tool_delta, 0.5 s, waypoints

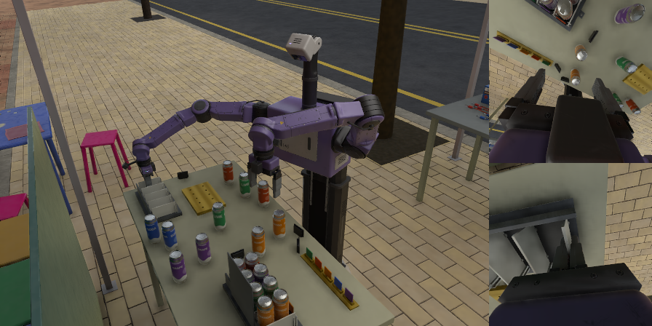R -531 1017 1617, 0 100 0, -45 0 89, 7. L 26 725 1104, 0 100 0, -73 0 68, 94. Base. Camera 1057, -3 49 87, 100 6 0

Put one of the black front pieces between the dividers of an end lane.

R500500502500499500515 L503503500500500500500 B500500500
